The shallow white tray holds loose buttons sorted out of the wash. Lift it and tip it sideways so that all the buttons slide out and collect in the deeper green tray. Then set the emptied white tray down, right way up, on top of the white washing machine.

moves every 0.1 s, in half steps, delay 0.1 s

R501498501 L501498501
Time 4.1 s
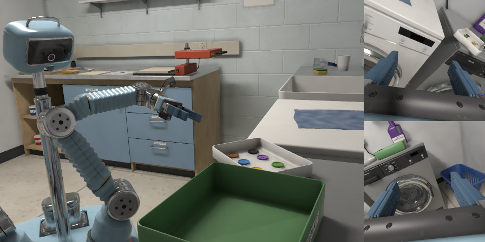C515 R355575405578507438438517423094e282593513 L506570515580529447455470416094e399563496

R501492501 L501494501
R500480500e500482500 L500482500e500482500
R501464499e499464499 L501464499e500464500
R501450499e500454500 L503450500e500454500
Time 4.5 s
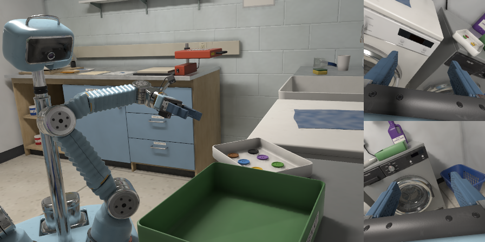C515 R355572405578507438438517423094e282592513 L506567515580529447455470416094e399562496

R501442501e506450500 L501444501e501456501
R501448501e503454500 L501450501e500456500
R501454501e500456500 L501456501e500456500
R501456501e499458499 L501456499e500456500
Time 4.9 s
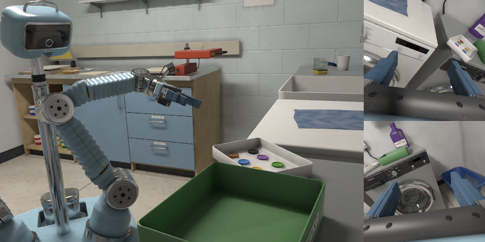C515 R355562405578507438438517423094e283581513 L506556515580529447455470416094e399552496

R500456500e499458499 L501458499e500458500
R501468499e496464499 L501468501e499458499
R503484500 Le499474499
hold
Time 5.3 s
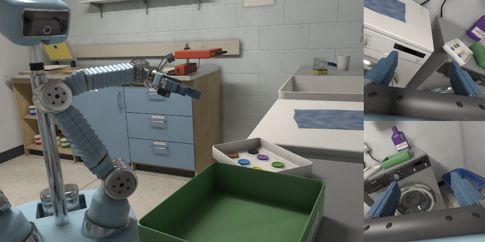C515 R355554405578507438438517423094e282573513 L506549515580529447455470416094e399543496

hold
hold
hold
L508496491503504503500
L518494481506508503490
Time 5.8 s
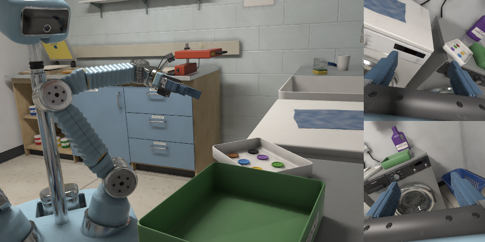C515 R355554405578507438438517423094e282572513 L506549515580529447455470416094e399542496

L531492466512514505500
L540490450516520506487
L554488430520526508500
L562486418523528508489
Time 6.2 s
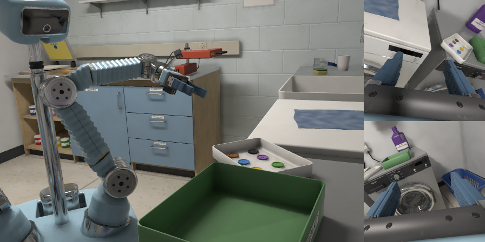C515 R355554405578507438438517423094e282572513 L511548508573536442448475419074e404539498

L565490415524530509500e573474513
L564494413524530509489e580476511
L563498411523530508500e581480512
L559498410523530505490e581486512
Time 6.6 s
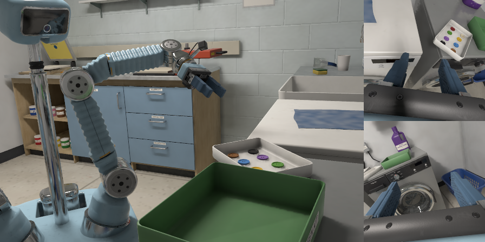C515 R355554405578507438438517423094e282572513 L525546491557552436432485428052e419534502

L556502407521530503500e584490509
L553508407521528503493
L553512407521526503500
L550516407521526503497
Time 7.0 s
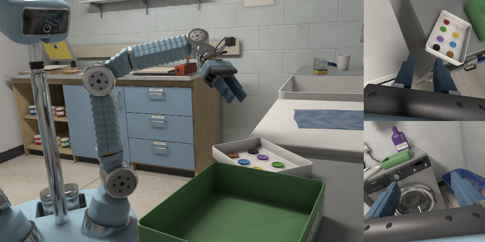C515 R355554405578507438438517423094e282572513 L537547471540565435419493442035e437531504

L547522408519524504500
L543526412517522502500
L534524425516518501500
L525520441511514500500
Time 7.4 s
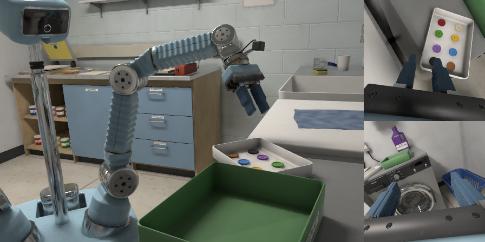C515 R355554405578507438438517423094e282572513 L546553451526576440410497457032e459533508

L517510461507510498500
L512504478
L505500488e535518516
L501496496e516508509
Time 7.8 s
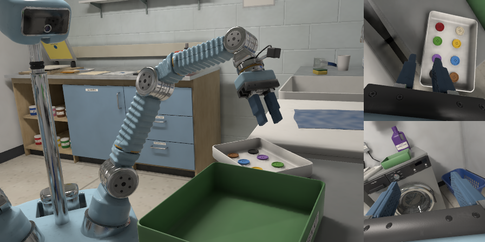C515 R355554405578507438438517423094e282572513 L551556442521580443407500464032e476540516

L501496501500500500500e506502503
Le500498500
hold
hold
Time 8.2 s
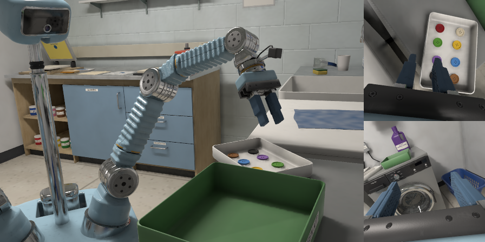C515 R355554405578507438438517423094e282572513 L551556442521580443407500465032e478541517

hold
hold
L499496501
L499494501
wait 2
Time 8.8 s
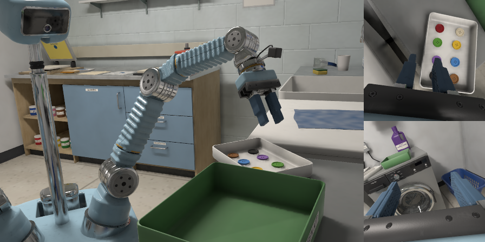C515 R355554405578507438438517423094e282572513 L551556442521580443407500465032e478541517

hold
L500508497
L501520493
L505536486500498500500
L506548481
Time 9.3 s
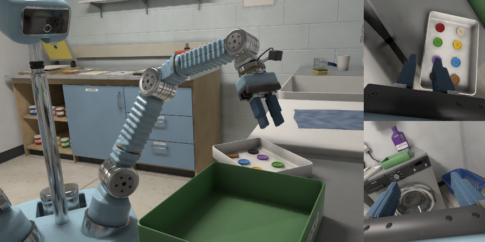C515 R355554405578507438438517423094e282572513 L551559441521580443407500464032e477540517

L506548481500498500500
L505542486
L504530490
L501516496
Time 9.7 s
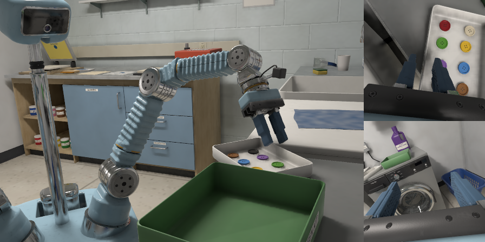C515 R355554405578507438438517423094e282572513 L552568437522580444407500463032e478540517

L499506499
hold
L500496500
L500496500500500500468
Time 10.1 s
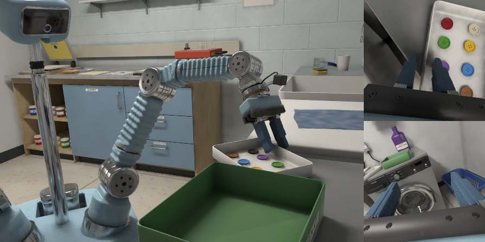C515 R355554405578507438438517423094e282572513 L553571436522580444407500463032e477540517

hold
hold
hold
hold
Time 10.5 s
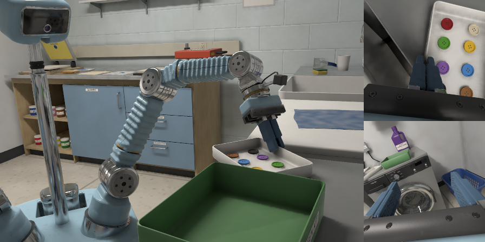C515 R355554405578507438438517423094e282572513 L553571436522580444407500463003e478541517

hold
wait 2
L499486501
L501472501
L499450501500502497500
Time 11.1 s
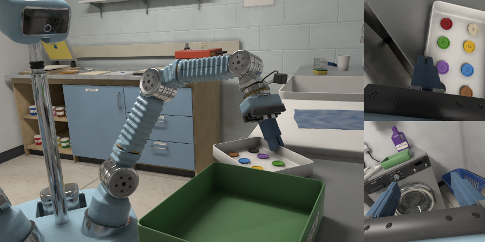C515 R355554405578507438438517423094e282572513 L553570436522580444407500463003e478541517

L493428499501506493500
L484408494505512486500
L478398488509516478500
L471404476510516474500
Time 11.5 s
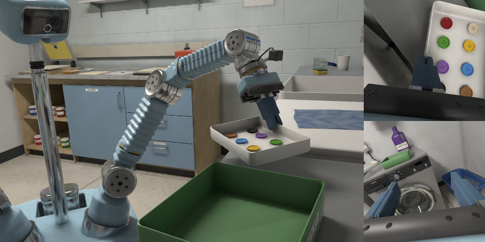C515 R355554405578507438438517423094e282572513 L551555436525580445405508469003e482543516

L465414462512516470500
L461430448513518468500
L461444439510518468500
L465454432509518467500
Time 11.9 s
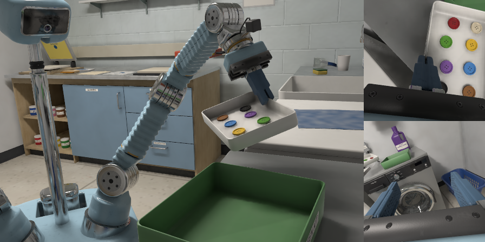C515 R355554405578507438438517423094e282572513 L544539427535579449406531484003e485545505

L466458428507516466500
L469464422507516466500
L470466418506516464500
L474470413503514465500
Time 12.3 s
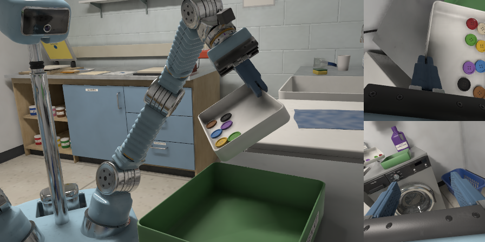C515 R355554405578507438438517423094e282572513 L537531411548572450416554497003e483545493

L478472412500514465500
L483478419501514466500e488514448
L484480428500510470500
L489486449499508477500
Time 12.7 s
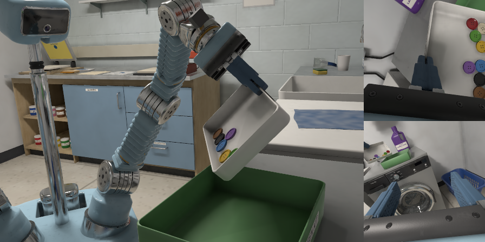C515 R355554405578507438438517423094e282572513 L533527393560559446433574506003e480547480

L492488471499506486500
hold
hold
L500498503
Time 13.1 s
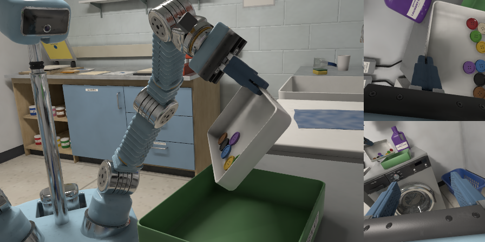C515 R355554405578507438438517423094e282572513 L532525387563554444440579508002e478549475

hold
L500496500499500499500
L497494492500502494500
L494492483501504490500
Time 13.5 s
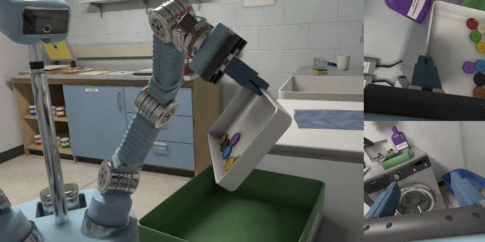C515 R355554405578507438438517423094e282572513 L532525387564553444441580508002e479549476

L487490467502506480500
L484488453503508473500
L481484444503510467500
L482482443503510465500
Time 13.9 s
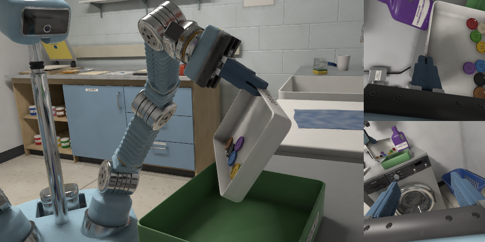C515 R355554405578507438438517423094e282572513 L529524378568544442454588513002e477549473

L485480445503510465500
L489478449500508465500
L491472456497508465500
L487468464496508463500
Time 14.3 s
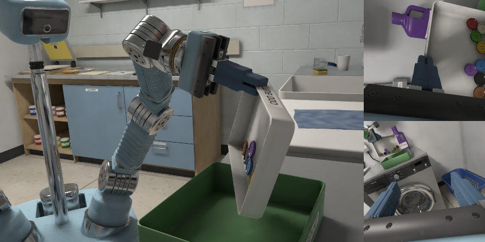C515 R355554405578507438438517423094e282572513 L526520366574524437483597516002e475551467

L483474471497506465500
L479482475499506463500
L472492483499504463500e514496521
L466502493500502465500
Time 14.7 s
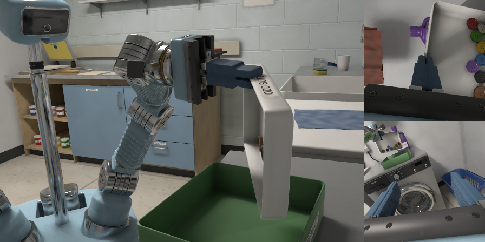C515 R355554405578507438438517423094e282572513 L523516360576505435507599516002e475551468

L459508497500502465500
L456506503499500463500
L458506505497496465500
L458504505497494465500
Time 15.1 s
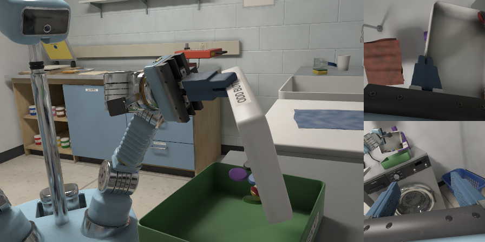C515 R355554405578507438438517423094e282572513 L513519359574482435535592515003e477548475

L462504503497492468500
L470502503499492472500
L479500499499494480500
L487498502498496487500
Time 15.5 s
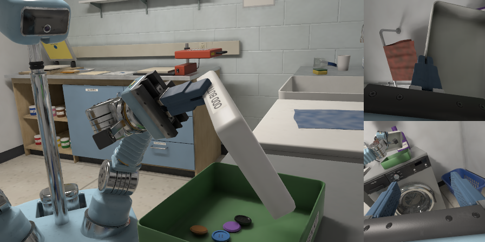C515 R355554405578507438438517423094e282572513 L507520360572468439552584517003e476548474

hold
L499496501500498497500
hold
hold
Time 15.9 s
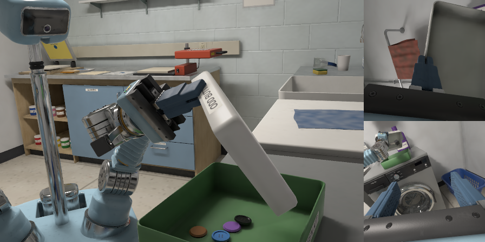C515 R355554405578507438438517423094e282572513 L506520359572465440555582517003e476548473

L500496503
hold
hold
L502496504
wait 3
L509492511500500503500
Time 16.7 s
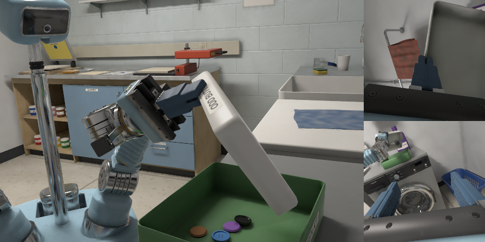C515 R355554405578507438438517423094e282572513 L506520360572465440555582517003e476548473

L521488522499496507500
L537478540496494516500
L553474554495490523500
L565470571494488530500
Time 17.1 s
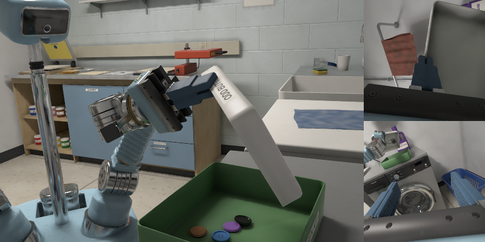C515 R355554405578507438438517423094e282572513 L511517365577470443547587518003e476547476

L571472582493488534500
L573476589490488534500
L572482591490488534500
L572486591489486533500
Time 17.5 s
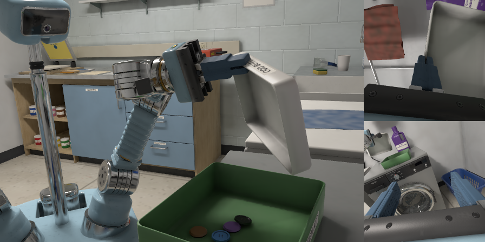C515 R355554405578507438438517423094e282572513 L526513382586488451523596516003e476543486

L569490593486486533500
L567498595486486533500
L566500596484486535500
L563504597483486533500
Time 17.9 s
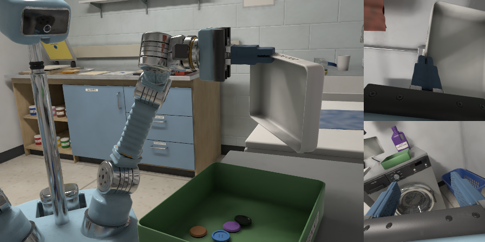C515 R355554405579507438438517423094e282572513 L541512402591506460497600507002e475540497

L562508598481484532500
L561514599480484533500
L558518597480482533500
L556522598479482535500
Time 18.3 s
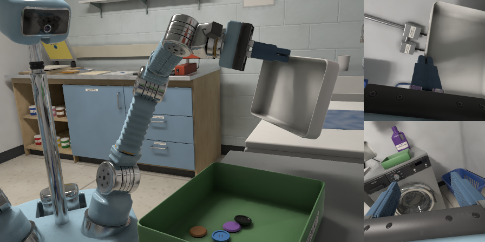C515 R355554405579507438438517423094e282572513 L554515422592524468472596491002e473538505

L553528598479480535500
L549532600476480535500
L546538597474478534500
L544542597473476532500
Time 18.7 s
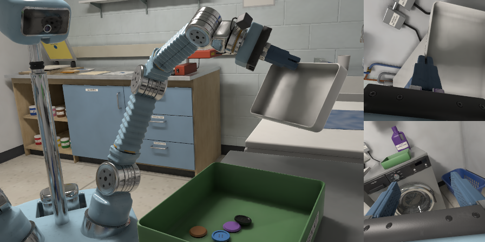C515 R355554405579507438438517423094e282572513 L565523442587542475452583471002e471537511

L541546595473476532500
L538552592472476534500
L535554592470474535500
L530558588470474535500
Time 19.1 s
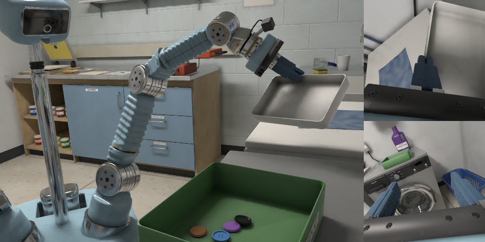C515 R355554405579507438438517423094e282572513 L574534462579558479441560446003e470537515

L528562588469474534500
L525566585469472531500
L519568583469472531500
L513570574470474530500
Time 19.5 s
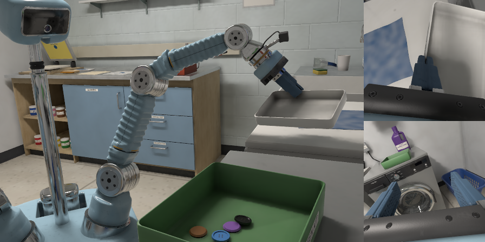C515 R355554405579507438438517423094e282572513 L580548481568570478443531424003e470537517

L510568566471476528500
L509562552475478524500
L506558538481480521500
L501550520489488512500
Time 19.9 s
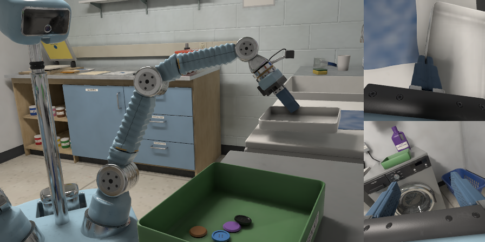C515 R355554405578507438438517423094e282572513 L582563493557578474454504411003e472538519

L499540507495494506500
R497498500 L499524499500498503500
L500514497
hold
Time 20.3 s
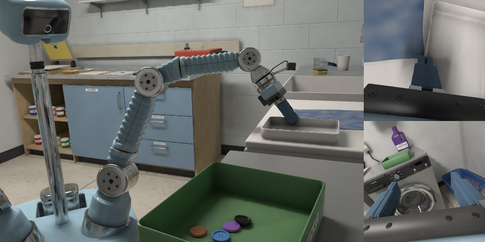C515 R355554405578507438438517423094e282572513 L582571495555580475458500409003e472538519

hold
hold
L499500499500500500530
hold
hold
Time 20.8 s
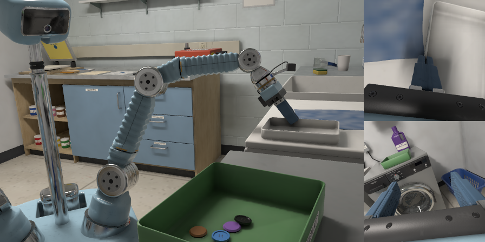C515 R355554405578507438438517423094e282572513 L582571495555579474458500409005e472538519

hold
hold
hold
L497490503
L493480505
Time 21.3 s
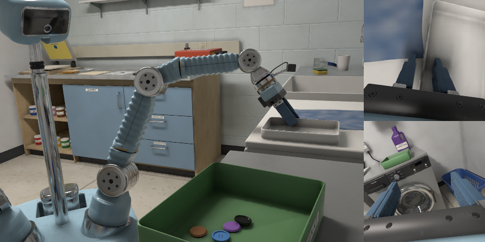C515 R355554405578507438438517423094e282572513 L582571494555579474458500409033e472538519

L480462506
L462444509
L441436514500500500540
L424440514500500500540e438480508
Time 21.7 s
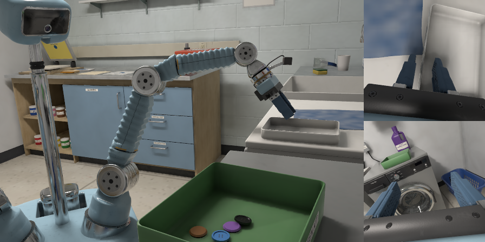C515 R355554405578507438438517423094e282572513 L578564496555579474458500409033e469537520

L416454515500500500540
L413468512501500501540
L430480508500502503532
L452488505
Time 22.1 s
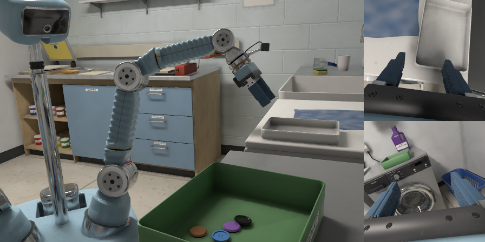C515 R355554405578507438438517423094e282572513 L561555498556579475458500409077e454533522

L475496504
L490498502
L497498500500500500500
L500498500
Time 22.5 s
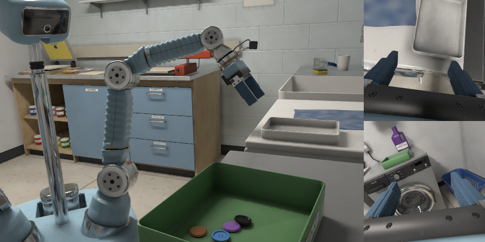C515 R355554405578507438438517423094e282572513 L554553499555580474457500410094e448533523

hold
hold
hold
hold
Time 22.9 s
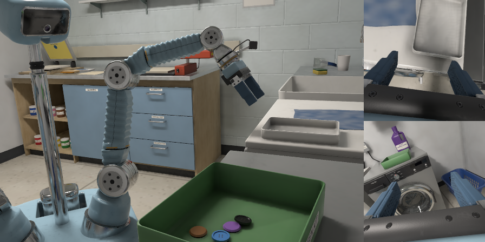C515 R355554405578507438438517423094e282572513 L554554499555580474457500410094e448533523

hold
hold
hold
hold
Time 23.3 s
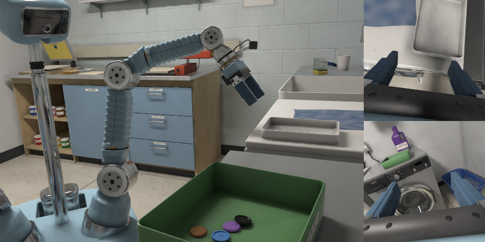C515 R355554405578507438438517423094e282572513 L554554499555580474457500410094e448533523

done
